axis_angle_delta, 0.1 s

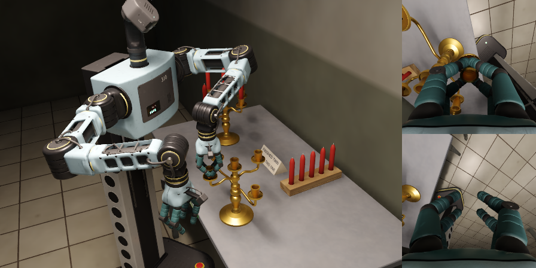R 473 -400 1089, 0 0 -100, -13 -99 0, 28, tips 19 -22 131, 19 22 131, -19 22 131, -19 -23 131. L 356 -64 1007, 0 0 -100, -81 -59 0, 0, tips 19 5 130, 19 -6 130, -19 -8 129, -19 8 130. Base. Camera 993 -1059 1828, -48 72 -50, 85 52 -7

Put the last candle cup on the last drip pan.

right position: 0.0 0.0 0.0; rotation: -1.00 -0.03 -0.05 0.1; gripper: 2.8; thumb: 0.0 0.0 0.0; index: 0.0 0.1 0.0; middle: 0.0 0.0 0.0; ring: 0.0 0.0 0.0
left position: 0.0 0.1 -0.1; rotation: 0.00 0.00 -1.00 39.0; thumb: -0.1 -1.0 -0.5; index: 0.0 1.7 -0.9; middle: 0.0 1.3 -0.7; ring: 0.0 -1.5 -0.8
base: 0.0 0.0 0.0
